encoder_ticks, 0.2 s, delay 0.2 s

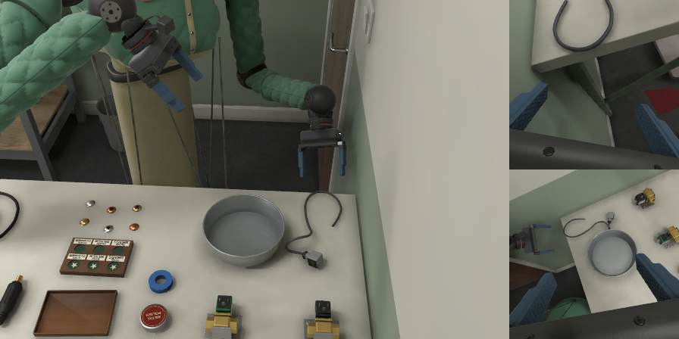R joints 53 50 -36 141 -106 88 30, 555 -118 401, 41 46 -79, 73 -69 -3, 99. L joints -15 12 3 129 30 -71 125, 564 255 -1, 64 -35 -68, -73 -56 -39, 110. Torso joints 834. Camera 1373 -424 989, -63 36 -69, 50 87 0
2651,2617,1633,3648,847,3051,2388,99,1883,2183,2079,3521,2395,1238,3476,110,834

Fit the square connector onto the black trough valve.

2691,2545,1499,3570,772,3106,2232,88,1882,2183,2079,3523,2394,1237,3476,110,834
